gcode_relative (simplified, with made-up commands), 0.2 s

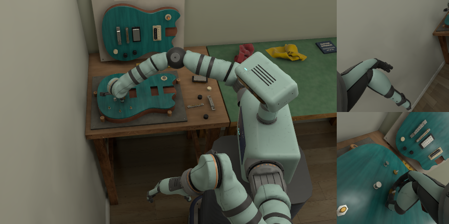R 608 -342 42, 0 0 -100, -8 -100 0, 5, tips 13 26 90, 15 50 91, 6 37 53. L 348 343 415, 0 0 -100, -100 0 0, 81, tips 13 10 103, 18 -89 104, 3 -90 105. Base. Camera 345 726 1223, 2 -65 -76, -100 -6 2

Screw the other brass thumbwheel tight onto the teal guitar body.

T1 G91 G1 X0.1 Y0.1 Z8.8 A0.0 B0.0 C0.0 S6.8
T1 M100 (thumb) -0.6 -3.2 0.6
T1 M100 (index) 0.0 1.5 0.5
T2 G91 G1 X0.4 Y-0.1 Z-0.1
